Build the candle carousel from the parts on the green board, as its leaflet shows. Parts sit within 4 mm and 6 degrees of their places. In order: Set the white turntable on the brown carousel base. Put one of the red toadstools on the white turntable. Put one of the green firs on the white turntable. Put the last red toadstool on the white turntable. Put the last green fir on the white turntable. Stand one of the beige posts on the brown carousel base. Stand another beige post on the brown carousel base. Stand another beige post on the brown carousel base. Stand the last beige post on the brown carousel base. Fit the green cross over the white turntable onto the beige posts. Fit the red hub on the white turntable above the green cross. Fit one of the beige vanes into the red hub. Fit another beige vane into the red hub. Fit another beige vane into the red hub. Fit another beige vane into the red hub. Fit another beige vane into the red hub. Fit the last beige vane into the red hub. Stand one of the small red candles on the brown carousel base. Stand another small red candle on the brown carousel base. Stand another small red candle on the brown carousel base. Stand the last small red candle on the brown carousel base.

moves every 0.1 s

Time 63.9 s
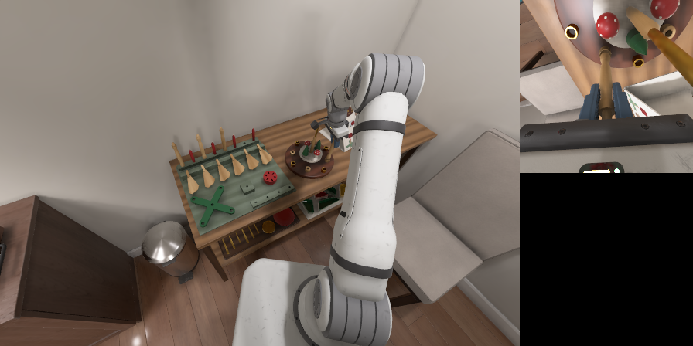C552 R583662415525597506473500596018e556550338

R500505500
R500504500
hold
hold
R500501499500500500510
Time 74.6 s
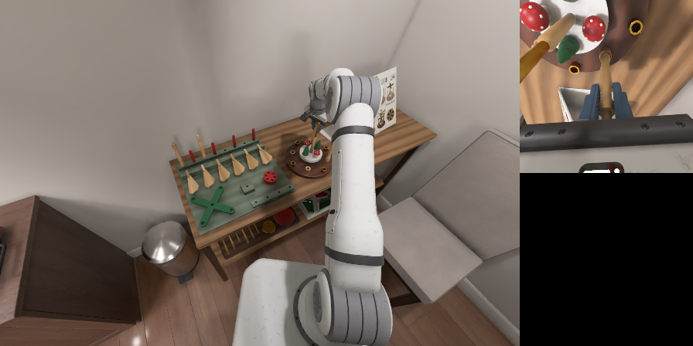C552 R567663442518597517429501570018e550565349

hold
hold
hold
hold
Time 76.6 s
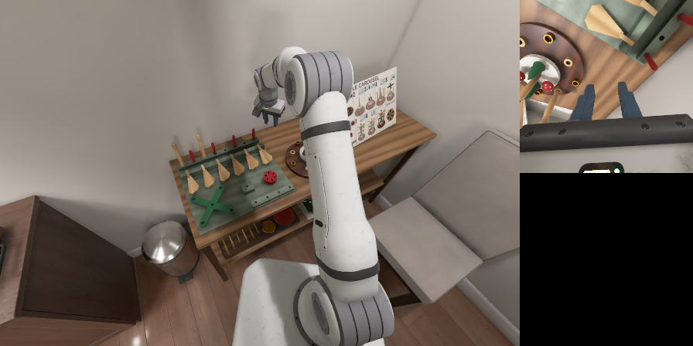C552 R509645428511597520410501543033e524548335

R438500489500489500500
R438500489500488500500
R439500489500488501500
R439499489500489501500
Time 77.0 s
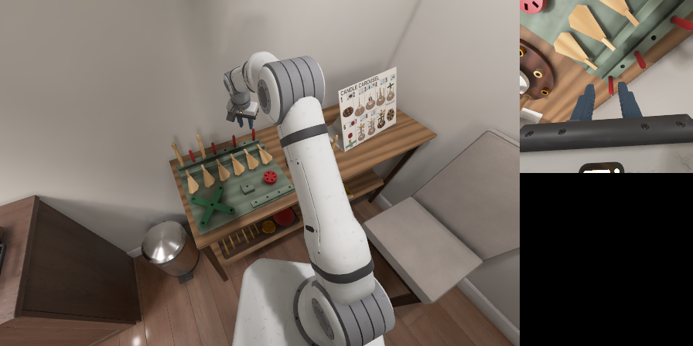C552 R483645423507597521404501527033e513550333

R438499489500489501500
R438501489501489501500
R439502489501489501500
R440502490501489500500
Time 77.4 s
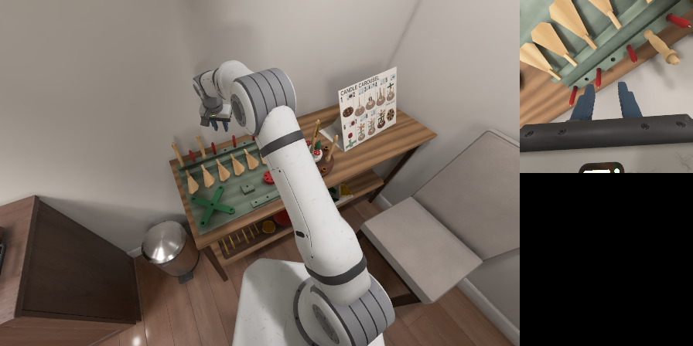C552 R457645419503597523401501511033e501555331

R444503491501489500500
R453505493501491500500
R466506495501494501500
R479507497501496501500
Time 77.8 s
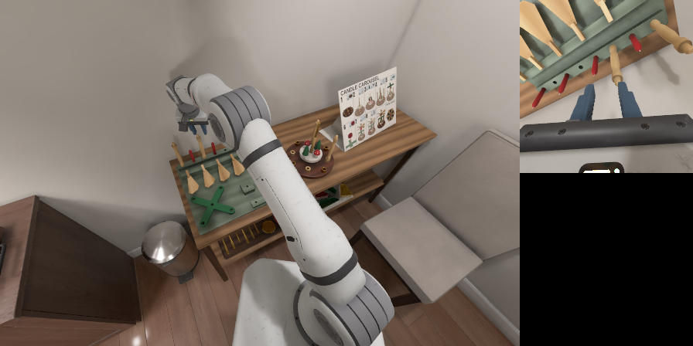C552 R437647415500597525400501498033e491563331

R489507499
R496505501501499500500
R499504501
hold
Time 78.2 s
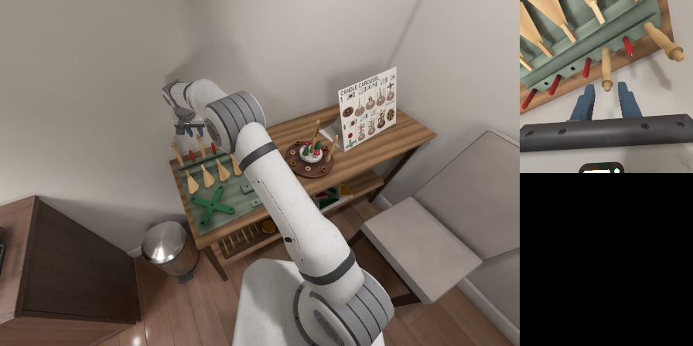C552 R434649415500597526400501496033e489565331

hold
hold
hold
R500508502
R499519505
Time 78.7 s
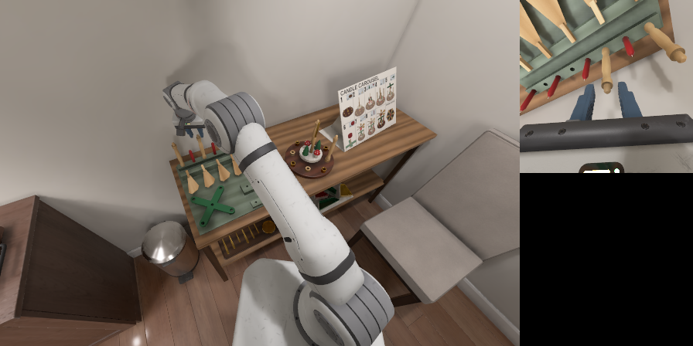C552 R434652416499597526400500496033e489566331

R499529508
R500533508
R500527507
R500519505500500500492
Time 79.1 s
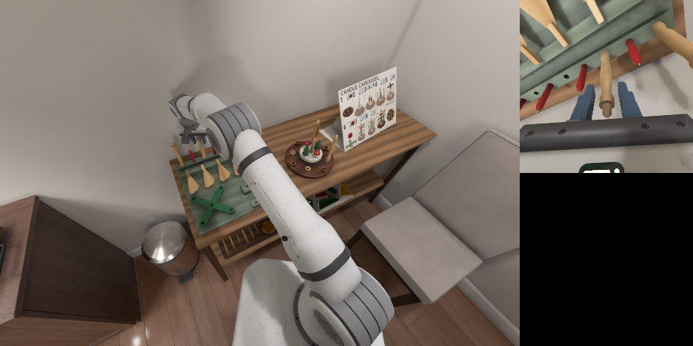C552 R434664419500597525400501496033e487574335

R500510503
R500506501
hold
R500501500
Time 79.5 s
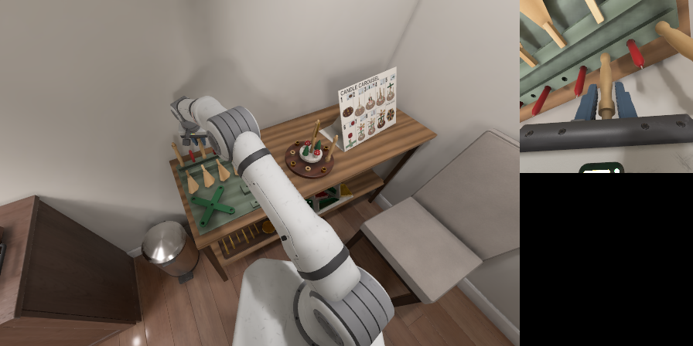C552 R434666420500597525400501496025e487577336

R500499500500500500486
hold
R500500500
hold
R500500500500500500492
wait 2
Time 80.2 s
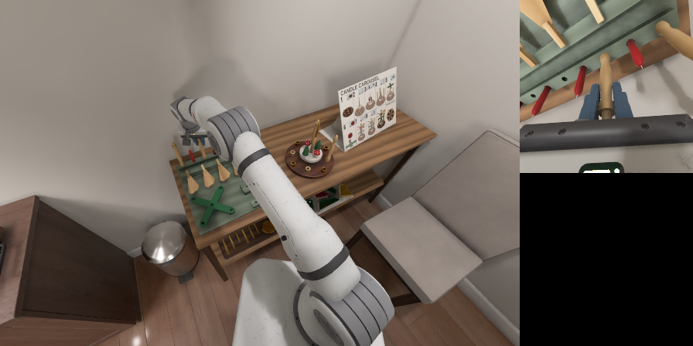C552 R434666420500597525400501496018e487577336

R500491500
R500483500
R501476499
R505475499500501500500
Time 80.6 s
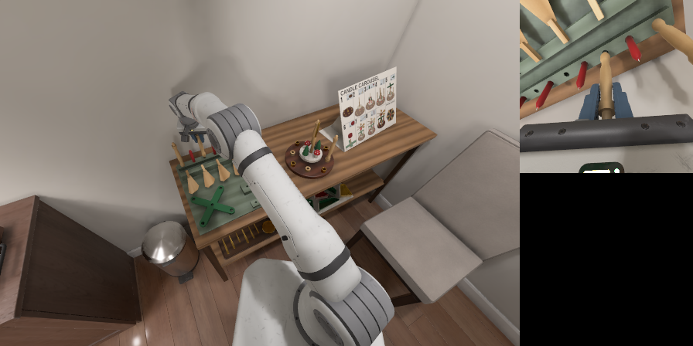C552 R434660420500597525400501496018e488574335

R517478497498506499500
R531484493496512498500
R546489491496518497500
R558491490496523496500
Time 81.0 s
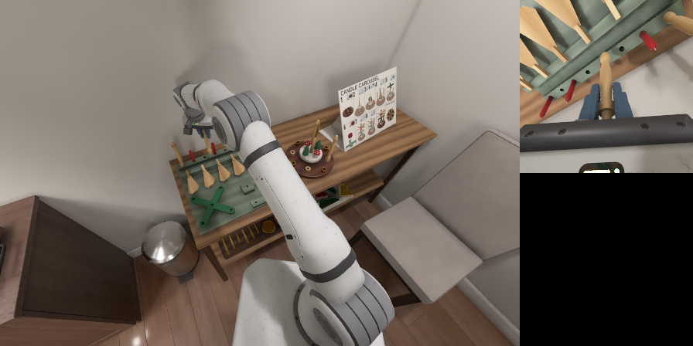C552 R446653417506598521401503512018e493565333

R564493493496525496500
R564495496497526497500
R564497500499526497500
R564497501501525497500
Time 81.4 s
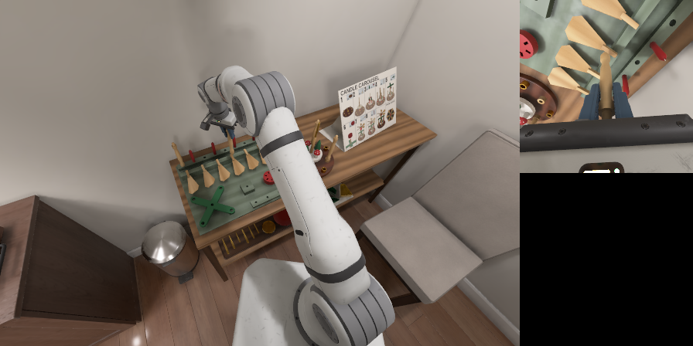C552 R473651416516598514412508547018e504556333

R563498499502525498500
R563499495503525499500
R562500491503525500500
R561501488503525500500
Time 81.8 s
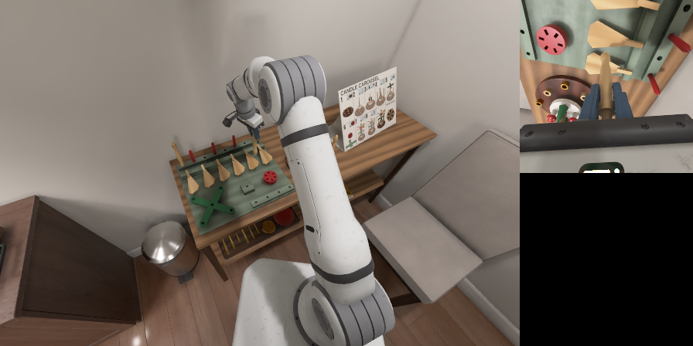C552 R499651414522597510435507576018e516549333

R561502486503524500500
R561503485502524500500
R561504485501524500500
R561505485501523499500
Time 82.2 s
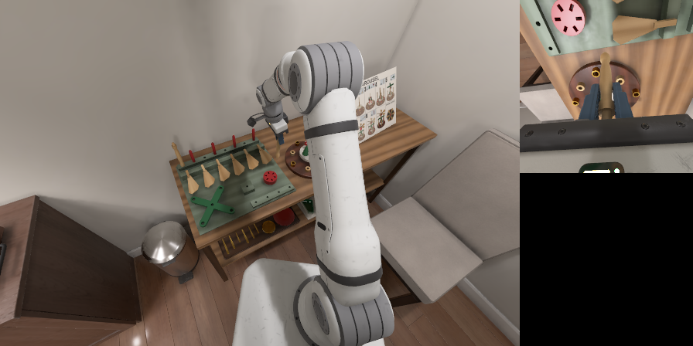C552 R525652408524597505466503594018e528543331

R560506485501523499500
R557505484501522499500
R549506485501519499500
R539506488502515499500
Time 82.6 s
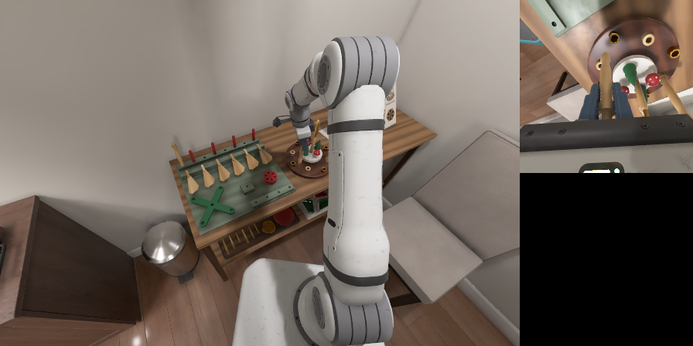C552 R549655402526597499497502600018e539541330

R526505491501511499500
R516505494501507500500
R508505497
R504504499500501500500
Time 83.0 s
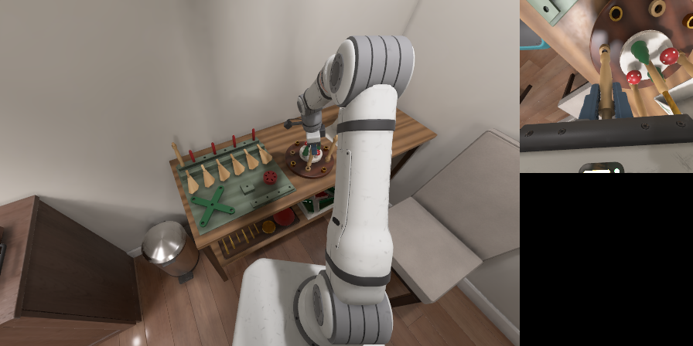C552 R557657399526597498508500600018e543541330

hold
hold
hold
hold
R500502500
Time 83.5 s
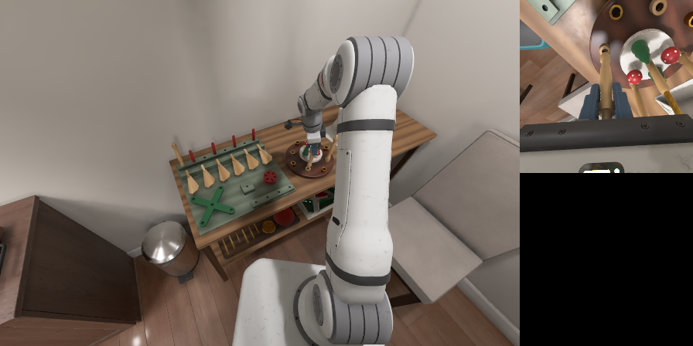C552 R557658399526597497508500600018e543541330

R500504500
R500505499
R500506499
R500506500
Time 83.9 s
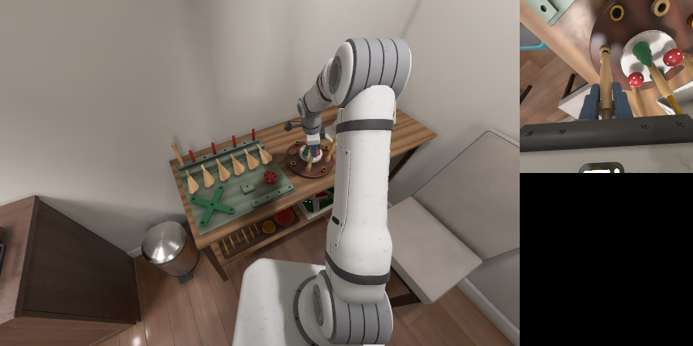C552 R557660399526597498508500600018e543542331

R500505500
R500505500
R500505500
R500505500
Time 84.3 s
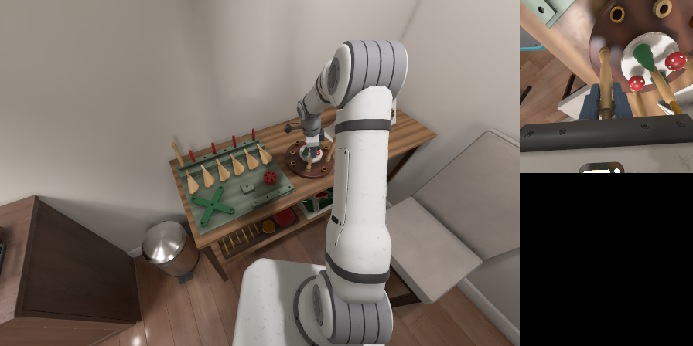C552 R557662399526597497508500600018e543543332

R500504500
hold
R500501499
hold
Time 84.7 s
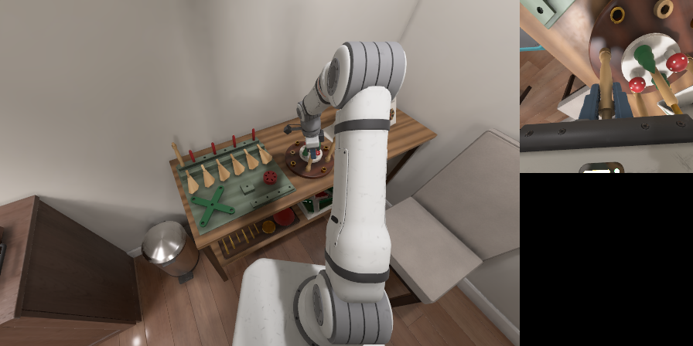C552 R557663399526597498508500600018e543543333

hold
R500500500500500500510
R500500500500500500507
hold
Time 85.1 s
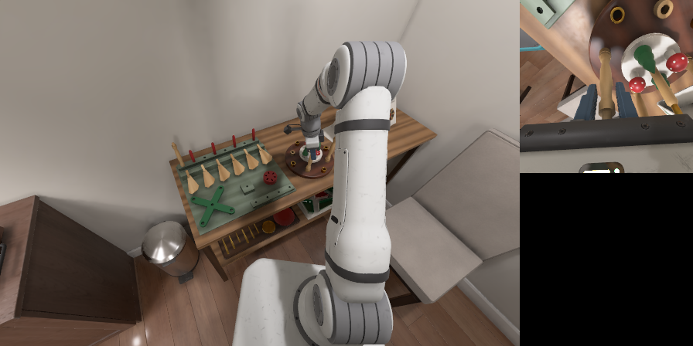C552 R557663399526597498508500600025e543543333

hold
R500498500500500500508
R498491500
R495482500
R492470500
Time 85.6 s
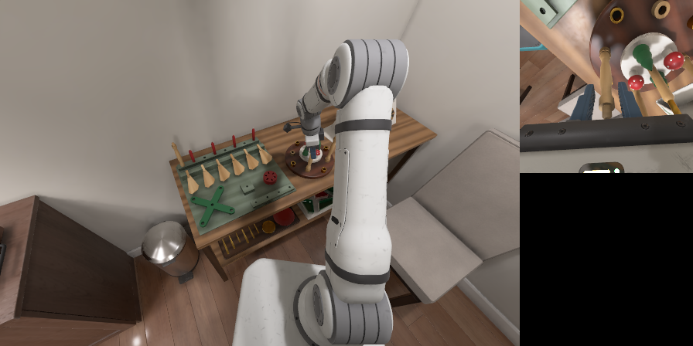C552 R556660399526597498508500600033e542542331

R489464501
R484469501500501501500
R476480501500501502500
R461490502501502503500
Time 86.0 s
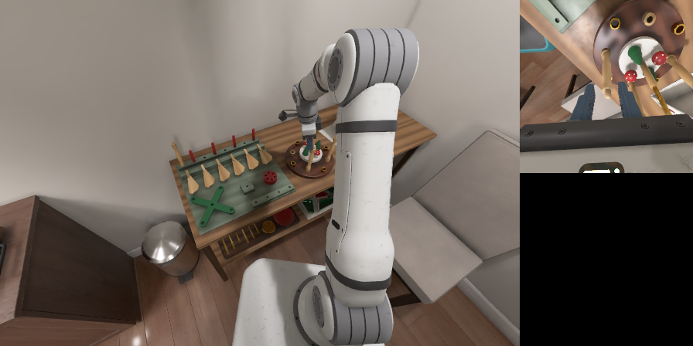C552 R549648400525597498509500600033e539537326

R447495502501503505500
R438498502501504506500
R436499502501504506500
R435500503501504506500
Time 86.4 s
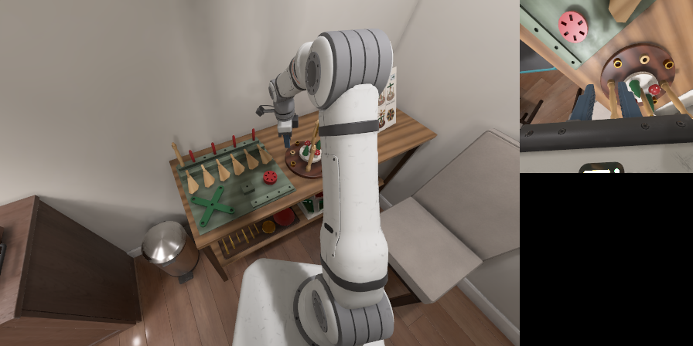C552 R525646400518598498514499599033e530538325

R435500503501504507500
R435500503501504507500
R435500503501504507500
R435500503501504507500
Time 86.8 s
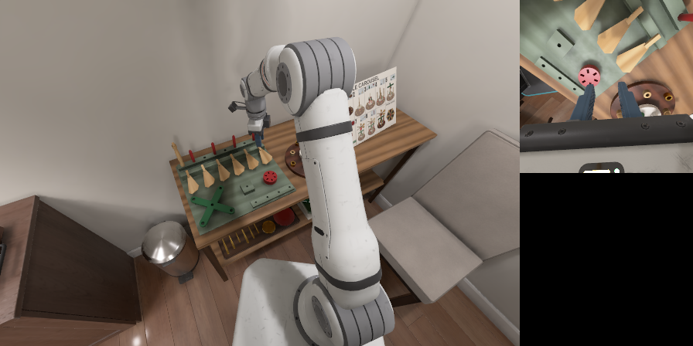C552 R498646402509600499520499598033e520541327

R435500503502504507500
R435500503502505508500
R434500503502505508500
R435500503502504507500
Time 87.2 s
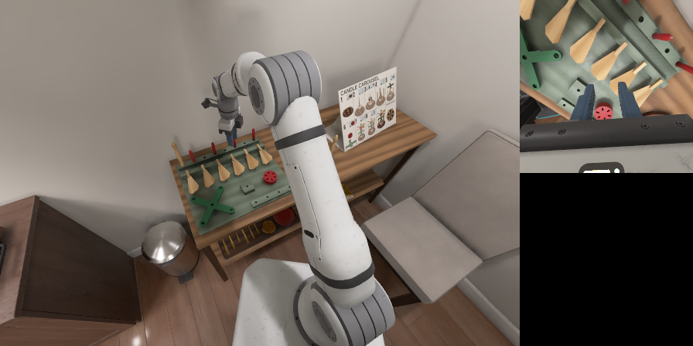C552 R473646402500600501526499597033e509547328

R435501502502504507500
R435500502502504508500
R435500503502504508500
R435500504502504508500
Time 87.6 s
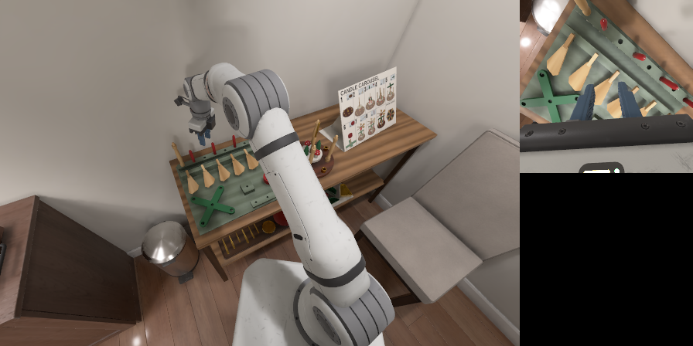C552 R446646403490599504532500595033e498555329

R437501503502504508500
R445502502503503507500
R455503502503503506500
R469504502502502505500
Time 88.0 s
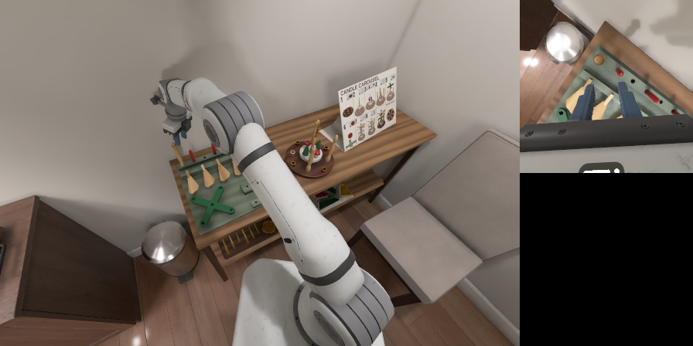C552 R419647404480598508537500593033e488566330

R481505502501501503500
R491505501
R496504500
hold
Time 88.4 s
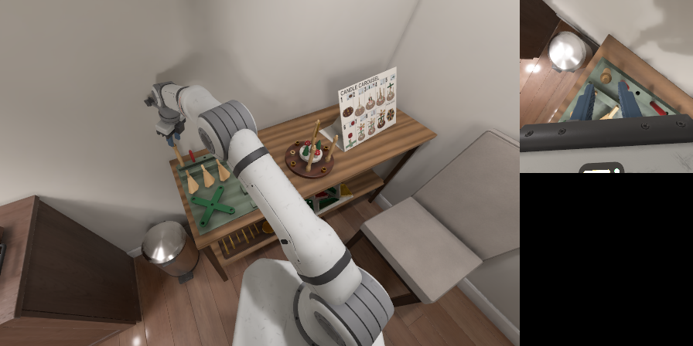C552 R413649404477597509538500593033e485570331

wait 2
R500500500
R500501500
R498509501
R495519502
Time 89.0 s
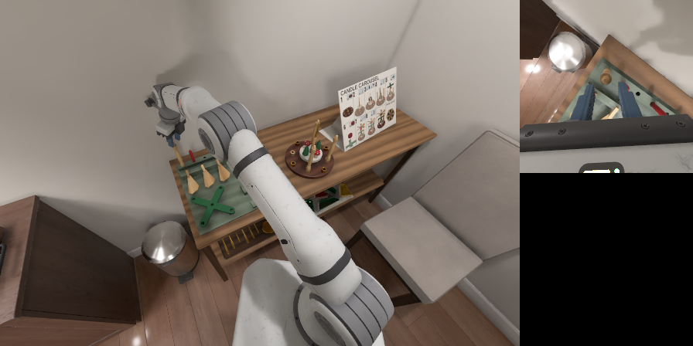C552 R413650405477597509538500593033e485571331

R493528503
R492532504
R493527503
R495520502500500501492
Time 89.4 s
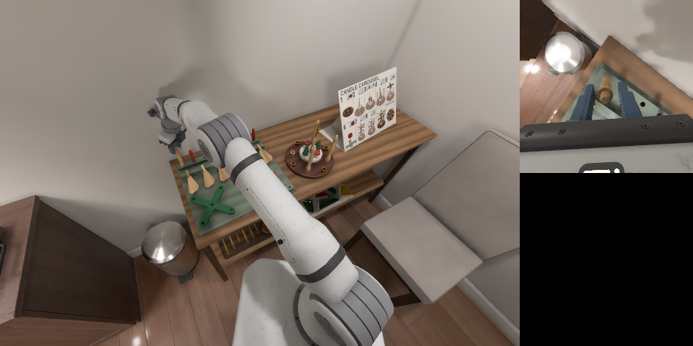C552 R410663406477597509538500593033e482580333

R497511501
R499506500
hold
R500500500
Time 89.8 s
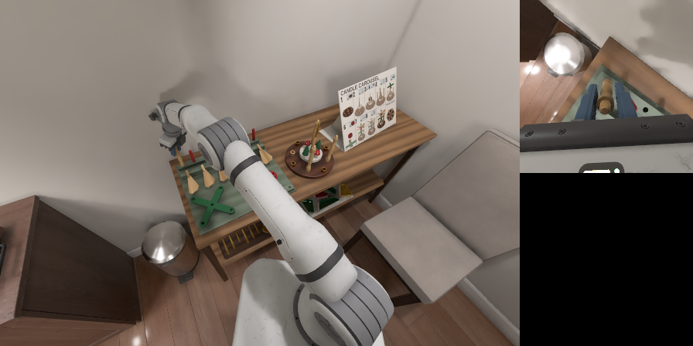C552 R409666406476597509538501593025e481582334

R500499500500500500486
R500500500
hold
hold
R500500500500500500492
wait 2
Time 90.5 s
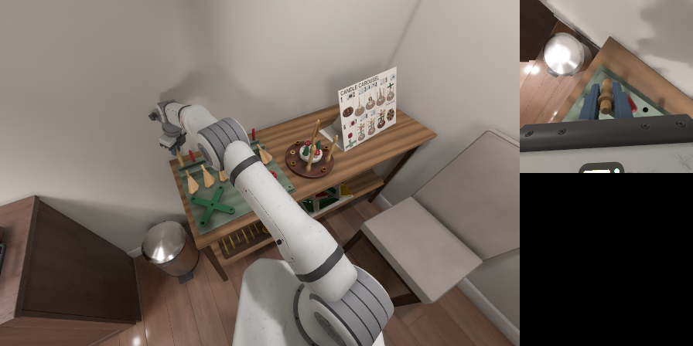C552 R409666406476597509538501593018e481583334

R500491500
R500482500
R501473501
R504469504501500501500
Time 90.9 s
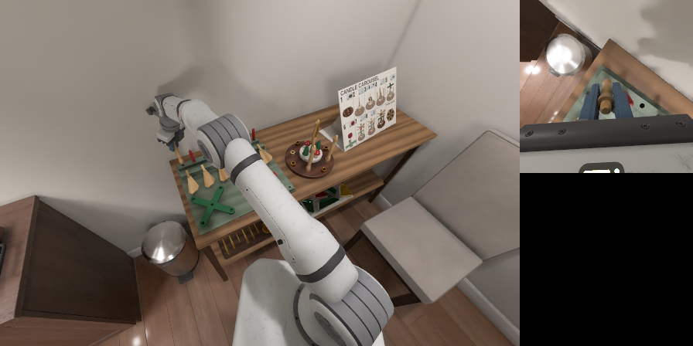C552 R409658407476597509538500593018e482580333

R510463515502500504500
R519459525504500506500
R530459532505501507500
R538463533505502506500
